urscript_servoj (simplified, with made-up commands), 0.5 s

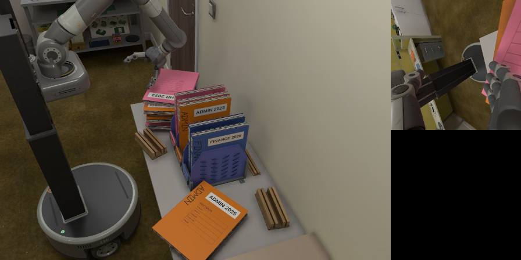R joints 12 45 10 102 -13 90 -1, 436 56 268, -62 36 -70, 55 -44 -71, 145, tips 0 -85 176, 30 84 178, 0 83 178, -30 83 178. Torso joints 864. Base. Camera -14 -1356 1181, 36 65 -67, 88 -48 1
servoj([0.2129, 0.7904, 0.1678, 1.7794, -0.2350, 1.5659, -0.0211])
rq_move(12)
set_thumb([0.000, -0.085, 0.176])
set_index([0.030, 0.084, 0.178])
set_middle([0.000, 0.083, 0.178])
set_ring([-0.030, 0.083, 0.178])
set_torso([0.864])
set_base([0.000, 0.000, 0.0000])

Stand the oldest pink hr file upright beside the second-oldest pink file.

servoj([0.1745, 0.7687, 0.2318, 1.7707, -0.3409, 1.4870, -0.1928])
rq_move(0)
set_thumb([0.000, -0.090, 0.176])
set_index([0.030, 0.089, 0.178])
set_middle([0.000, 0.088, 0.178])
set_ring([-0.030, 0.088, 0.178])
set_base([0.000, 0.000, 0.0001])
